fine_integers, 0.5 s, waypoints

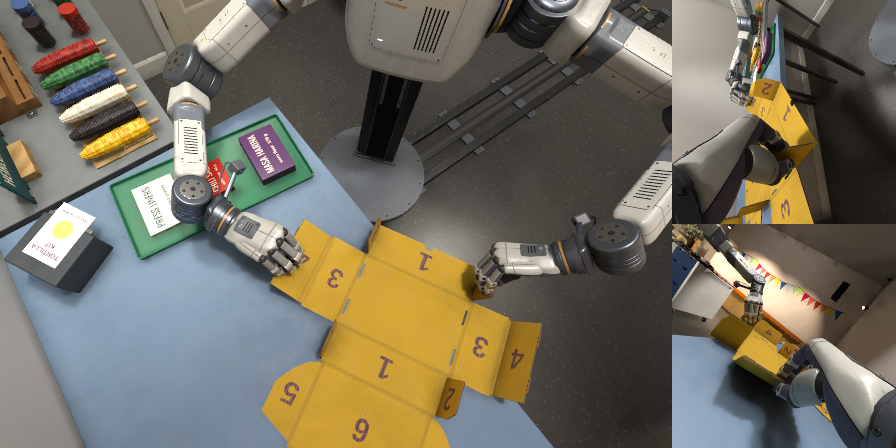R 592 -106 857, 13 62 -77, 16 76 64, 0, tips 15 39 124, 20 52 125, 5 53 125, -13 52 122, -28 50 110. L 534 282 844, 48 -15 -86, 21 98 -6, 0, tips 16 -38 124, 21 -52 125, 4 -51 125, -13 -49 122, -28 -50 109. Base. Camera 766 -9 1537, -36 -5 -93, -26 96 5
59181,-10560,85664,2977,28771,10305,0,1499,3870,12430,2040,5216,12537,450,5302,12488,-1318,5221,12190,-2775,5008,10964,53426,28218,84433,2523,26102,-1487,0,1559,-3833,12378,2087,-5177,12505,381,-5126,12452,-1273,-4924,12216,-2762,-4965,10943,0,0,0

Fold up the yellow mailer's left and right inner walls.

60470,-15801,85933,1844,30172,7587,0,1717,5688,11736,1979,4253,12155,479,4862,12297,-1247,4836,12040,-2733,5023,10948,51381,21136,84520,1414,26161,-1184,0,1746,-5557,11706,2017,-4335,12149,410,-4786,12304,-1203,-4556,12047,-2763,-4885,10943,2,5,2
